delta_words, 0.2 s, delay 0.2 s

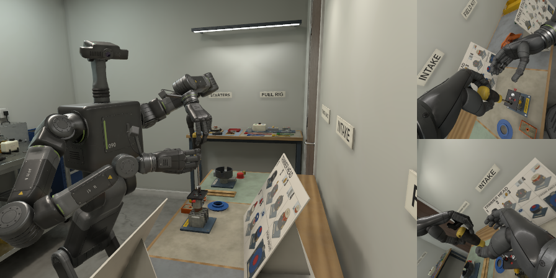R -79 238 952, 42 5 90, 91 0 -42, 61, tips 15 9 125, 21 84 125, 4 85 125, -12 85 121, -27 87 109. L -49 215 1023, 0 100 1, -53 -1 85, 24, tips 15 -28 124, 24 -68 125, 5 -66 124, -10 -40 63, -21 -39 56. Base. Camera 1420, -1 20 98, 100 3 0

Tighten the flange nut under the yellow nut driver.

R near 1 tipaway 0 close 1t500500500i500501500m500500500r500500500l500500500 L near 1 tipnear 1 cw 48 close 15t501480494i498512497m501511496r500500496l500499496 B500500500
